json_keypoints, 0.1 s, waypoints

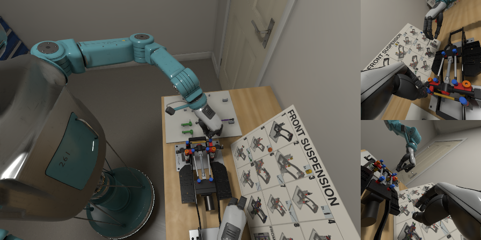R 631 -145 145, 35 45 -82, 29 79 55, 12, tips 15 33 124, 21 60 125, 4 60 125. L 567 97 140, 3 -3 -100, -82 56 -4, 0, tips 12 -40 125, 17 -50 125, 7 -43 72. Base. Camera 507 -228 732, -7 55 -83, 100 4 -6
{"right": {"points": [589.1, -198.2, 244.2, 626.3, -157.2, 136.5, 635.5, -132.0, 154.1], "thumb": [14.8, 32.8, 124.3], "index": [21.5, 59.7, 125.1], "middle": [4.1, 60.1, 125.0]}, "left": {"points": [563.9, 101.3, 259.8, 559.1, 102.9, 139.5, 575.6, 91.6, 140.3], "thumb": [12.5, -39.8, 125.2], "index": [16.8, -50.3, 125.2], "middle": [6.7, -43.2, 72.4]}, "base": [0.0, 0.0, 0.000]}

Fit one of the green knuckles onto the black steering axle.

{"right": {"points": [589.2, -198.0, 244.0, 626.3, -157.0, 136.3, 635.6, -132.0, 153.8], "thumb": [15.0, 32.9, 123.8], "index": [21.1, 59.7, 125.1], "middle": [4.1, 60.3, 125.1]}, "left": {"points": [554.1, 109.5, 262.1, 548.4, 112.1, 141.8, 565.9, 102.4, 142.5], "thumb": [15.2, -42.8, 124.7], "index": [16.5, -51.0, 125.2], "middle": [6.7, -43.1, 73.8]}, "base": [0.2, 0.1, 0.000]}
